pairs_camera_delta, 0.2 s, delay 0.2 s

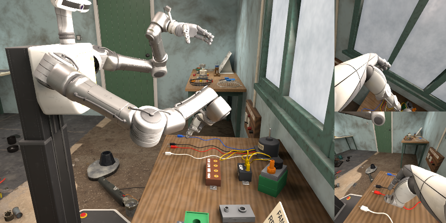R 97 104 1161, -55 76 34, 15 -31 94, 7, tips 16 34 134, 16 67 136, 7 47 80, -11 44 71. L 149 -332 1139, 41 69 -59, -90 18 -40, 104, tips 9 10 133, 25 -112 135, 7 -113 135, -11 -113 131. Base. Camera 547, -2 -95 -30

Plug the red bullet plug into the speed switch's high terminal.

R: position x=-19 y=+24 z=+41 rotation rx=+1.4 ry=-3.0 rz=+8.9 grip=-1 thumb thumb_x=+0 thumb_y=+0 thumb_z=+0 index index_x=+0 index_y=+0 index_z=+0 middle middle_x=+0 middle_y=+0 middle_z=-1 ring ring_x=+0 ring_y=+0 ring_z=+0 | L: position x=+0 y=+0 z=+0 rotation rx=+0.0 ry=+0.1 rz=+0.0 | base forward=+0 left=+0 turn_left=+0.0
